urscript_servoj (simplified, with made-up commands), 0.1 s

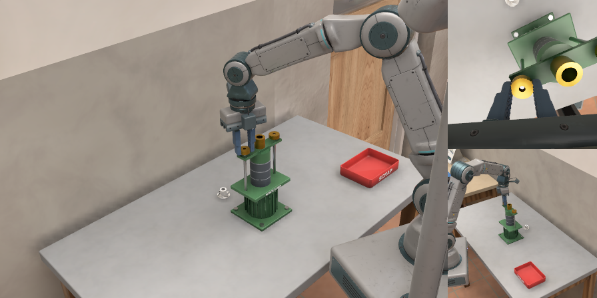R joints -25 22 20 95 -8 64 45, 441 327 1027, -1 0 -100, 5 -100 0, 27. Torso joints 481. Camera -646 733 1719, 82 -26 -51, -34 -94 -6
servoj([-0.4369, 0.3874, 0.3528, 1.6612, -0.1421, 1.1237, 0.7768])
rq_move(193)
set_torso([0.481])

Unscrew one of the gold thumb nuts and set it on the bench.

servoj([-0.3593, 0.4010, 0.4548, 1.6573, -0.1829, 1.1281, 0.2781])
rq_move(255)
